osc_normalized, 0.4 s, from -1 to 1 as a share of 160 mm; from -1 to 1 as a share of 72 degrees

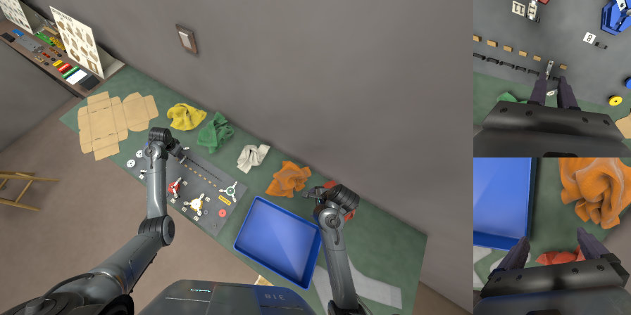R 300 -331 144, 0 0 -100, 100 0 0, 94. L 511 335 90, 0 1 -100, 37 93 1, 24. Base. Camera 216 3 868, 36 2 -93, 7 -100 0

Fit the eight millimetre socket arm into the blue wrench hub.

[0.000, 0.000, 0.000, 0.000, 0.000, 0.000, -1.00, 0.031, -0.075, -0.113, 0.002, 0.001, -0.094, 0.49, 0.000, 0.000, 0.000]
